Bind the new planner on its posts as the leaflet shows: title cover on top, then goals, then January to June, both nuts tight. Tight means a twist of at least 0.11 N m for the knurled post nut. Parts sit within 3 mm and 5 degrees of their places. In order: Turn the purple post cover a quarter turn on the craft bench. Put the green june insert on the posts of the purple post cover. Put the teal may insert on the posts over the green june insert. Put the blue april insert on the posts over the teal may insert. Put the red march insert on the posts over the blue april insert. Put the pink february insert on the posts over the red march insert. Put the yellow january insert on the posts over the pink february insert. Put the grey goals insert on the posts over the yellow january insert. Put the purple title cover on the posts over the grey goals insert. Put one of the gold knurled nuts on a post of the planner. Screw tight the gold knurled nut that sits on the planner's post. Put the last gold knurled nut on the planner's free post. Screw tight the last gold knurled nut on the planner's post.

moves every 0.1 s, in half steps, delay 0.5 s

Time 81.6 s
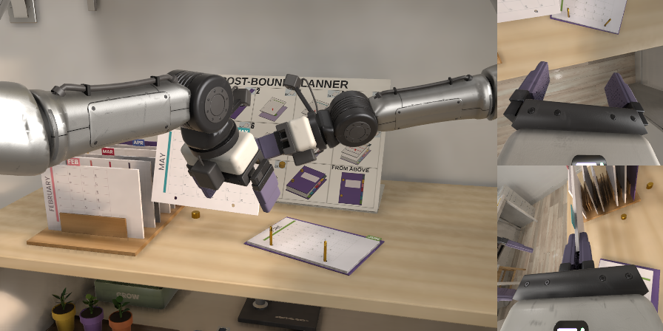C517 R503560471407534511522532592004e623523462 L498565431530585544582500443094e432516348

R558528496464510514500
R558526494464510514500
R558526496464510514500e516486485
R556526496464510514500e512488486
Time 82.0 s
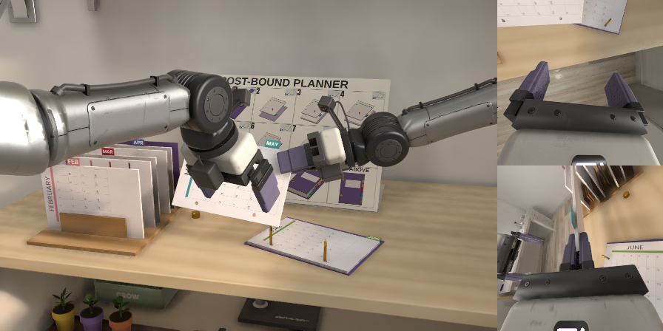C517 R515566470404526510524557579004e631517454 L498565430530585544582500443094e432517348

R556526494464510514500e509490492
R558526494462510515500
R558528494464510514500
R556526496464510514500
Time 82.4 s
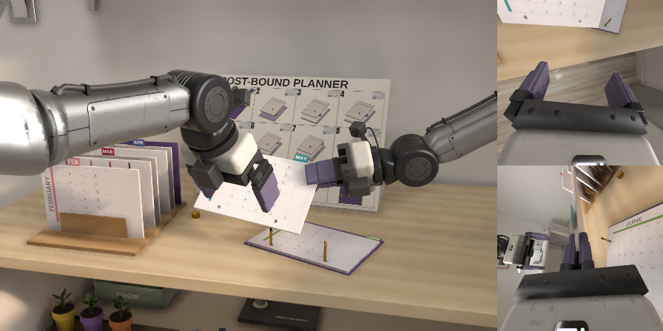C517 R527571469402518511522577560004e635513450 L498565430530585544582500443094e432517348

R554526497466510514500
R546532498472508513500
R534536496479506510500
R516528497489504506500
